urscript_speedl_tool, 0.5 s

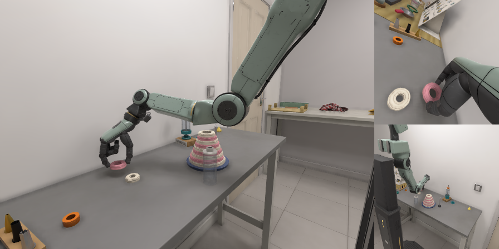R -279 277 624, -2 100 -1, -91 -2 -41, 34, tips 19 17 148, 19 88 150, 8 52 82, -13 50 73. Camera 329, -1 22 98, 100 3 0

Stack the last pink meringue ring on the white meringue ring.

speedl(in_tool([0.029, -0.199, -0.105, 0.01, -0.01, 0.35]), a=5)
rq_move(212)
set_thumb([0.001, -0.001, 0.000])
set_index([0.001, -0.004, -0.001])
set_middle([0.000, 0.002, -0.003])
set_ring([0.000, 0.000, -0.002])
